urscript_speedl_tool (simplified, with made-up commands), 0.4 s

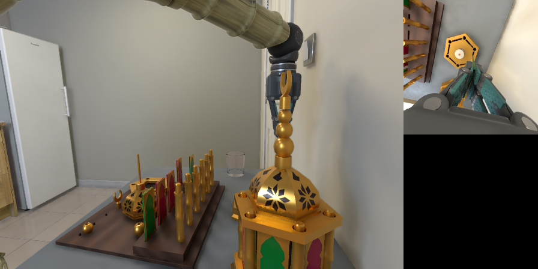R 213 87 572, -1 100 -1, 98 1 -20, 4. Base. Camera 334, 0 16 99, 100 3 0

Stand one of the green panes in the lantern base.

speedl(in_tool([0.001, 0.017, 0.163, 0.01, 0.01, -0.02]), a=5)
rq_move(255)
set_base([0.000, 0.000, 0.000])
